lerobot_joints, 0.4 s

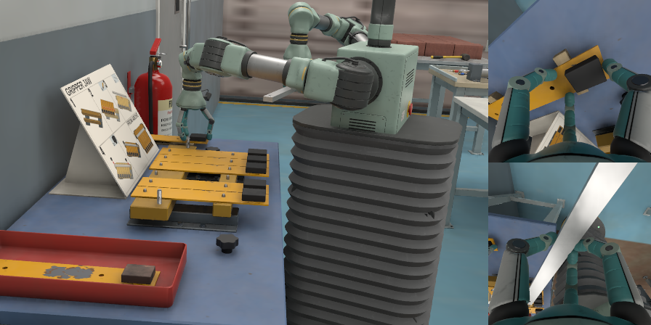R joints 112 63 -88 132 -111 123 28, 340 -282 184, 0 0 -100, -100 0 0, 21, tips 0 -30 147, 9 10 142, -7 10 142. L joints 97 0 -109 57 133 -93 102, 599 -15 38, 2 0 -100, -94 -35 -2, 66, tips 0 63 147, 27 -16 147, -26 -15 147. Torso joints 288. Base. Camera -247 1578 516, 36 -88 -30, -92 -39 5
{"right_j1.pos": 112.3, "right_j2.pos": 63.0, "right_j3.pos": -88.0, "right_j4.pos": 131.7, "right_j5.pos": -110.5, "right_j6.pos": 123.0, "right_j7.pos": 28.1, "right_grip.pos": 15, "right_thumb_x.pos": 0.0, "right_thumb_y.pos": -29.6, "right_thumb_z.pos": 146.6, "right_index_x.pos": 8.9, "right_index_y.pos": 9.8, "right_index_z.pos": 141.9, "right_middle_x.pos": -7.3, "right_middle_y.pos": 9.9, "right_middle_z.pos": 141.9, "left_j1.pos": 96.6, "left_j2.pos": 0.2, "left_j3.pos": -108.6, "left_j4.pos": 56.6, "left_j5.pos": 132.6, "left_j6.pos": -92.8, "left_j7.pos": 101.9, "left_grip.pos": 47, "left_thumb_x.pos": 0.0, "left_thumb_y.pos": 62.8, "left_thumb_z.pos": 146.8, "left_index_x.pos": 26.6, "left_index_y.pos": -15.7, "left_index_z.pos": 146.7, "left_middle_x.pos": -25.9, "left_middle_y.pos": -14.9, "left_middle_z.pos": 146.7, "t1.pos": 287.8, "forward.pos": 0.0, "left.pos": 0.0, "turn_left.pos": 0.0}

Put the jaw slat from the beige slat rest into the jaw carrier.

{"right_j1.pos": 112.5, "right_j2.pos": 62.9, "right_j3.pos": -87.9, "right_j4.pos": 131.7, "right_j5.pos": -110.4, "right_j6.pos": 123.1, "right_j7.pos": 28.0, "right_grip.pos": 4, "right_thumb_x.pos": 0.0, "right_thumb_y.pos": 6.3, "right_thumb_z.pos": 126.6, "right_index_x.pos": 8.6, "right_index_y.pos": -13.0, "right_index_z.pos": 134.7, "right_middle_x.pos": -7.4, "right_middle_y.pos": -13.0, "right_middle_z.pos": 134.7, "left_j1.pos": 95.7, "left_j2.pos": -0.2, "left_j3.pos": -107.8, "left_j4.pos": 53.7, "left_j5.pos": 134.9, "left_j6.pos": -94.7, "left_j7.pos": 100.2, "left_grip.pos": 39, "left_thumb_x.pos": 0.0, "left_thumb_y.pos": 62.8, "left_thumb_z.pos": 146.8, "left_index_x.pos": 19.4, "left_index_y.pos": -10.9, "left_index_z.pos": 146.7, "left_middle_x.pos": -18.2, "left_middle_y.pos": -10.3, "left_middle_z.pos": 146.7, "t1.pos": 287.9, "forward.pos": 0.0, "left.pos": -0.1, "turn_left.pos": 0.0}
